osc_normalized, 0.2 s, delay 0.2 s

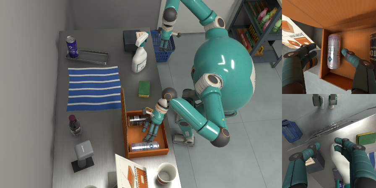R 370 36 176, 0 0 -100, 0 100 0, 36, tips 0 -31 146, 12 22 147, -12 22 147. L 353 581 129, 28 60 -75, 30 -79 -53, 66, tips 0 42 145, 12 -41 147, -12 -41 147. Base. Camera 343 1092 1307, 6 -53 -85, -97 -22 7

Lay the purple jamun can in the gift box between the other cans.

[0.000, 0.000, 0.000, 0.000, 0.000, 0.000, 0.72, 0.000, 0.037, -0.001, 0.000, -0.003, -0.001, 0.000, -0.003, -0.001, 0.156, -0.284, 0.015, -0.040, -0.064, -0.029, -0.05, 0.000, 0.000, 0.000, 0.000, 0.000, 0.000, 0.000, 0.000, 0.000, 0.000, 0.000, 0.000]
